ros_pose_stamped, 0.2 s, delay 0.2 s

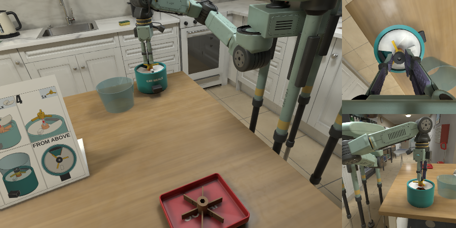R 651 -116 148, 0 0 -100, 10 100 0, 28. Base. Camera 536 840 481, 3 -83 -56, -100 1 -7
pose: {position: {x: 0.6506, y: -0.1160, z: 0.1484}, orientation: {x: -0.048, y: -0.999, z: -0.001, w: 0.001}}
gripper: {position: 0.0285}
base: {forward: 0.0000, left: 0.0000, turn_left: 0.000}

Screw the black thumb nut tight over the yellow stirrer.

pose: {position: {x: 0.6506, y: -0.1160, z: 0.1482}, orientation: {x: -0.049, y: -0.999, z: -0.001, w: 0.001}}
gripper: {position: 0.0206}
